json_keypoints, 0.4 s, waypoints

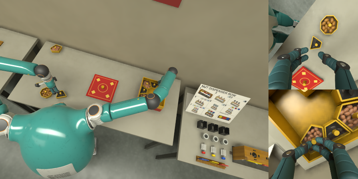R 295 -753 107, 1 -1 -100, 80 61 0, 3, tips 0 -11 146, 12 14 147, -12 5 145. L 321 48 155, 0 -1 -100, 95 30 0, 26, tips 0 22 146, 12 -21 146, -12 -21 147. Base. Camera -206 -286 1208, 40 -19 -89, -15 -98 14
{"right": {"points": [293.6, -751.3, 226.9, 285.5, -759.6, 106.9, 303.8, -745.6, 106.9], "thumb": [0.0, -10.7, 145.7], "index": [11.5, 14.1, 146.7], "middle": [-11.5, 4.8, 145.3]}, "left": {"points": [320.9, 49.3, 274.6, 342.6, 54.9, 154.5, 298.9, 41.0, 154.7], "thumb": [0.0, 21.9, 145.6], "index": [11.5, -21.2, 146.4], "middle": [-11.5, -20.9, 146.5]}, "base": [0.0, 0.0, 0.000]}

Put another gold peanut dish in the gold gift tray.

{"right": {"points": [293.5, -751.3, 229.0, 282.5, -761.8, 109.0, 306.8, -743.3, 109.0], "thumb": [0.0, -15.1, 145.6], "index": [11.5, 18.1, 146.7], "middle": [-11.5, 9.2, 145.3]}, "left": {"points": [320.8, 49.2, 275.2, 342.5, 54.8, 155.1, 299.0, 41.0, 155.3], "thumb": [0.0, 22.7, 145.7], "index": [11.5, -21.3, 146.4], "middle": [-11.5, -21.0, 146.4]}}
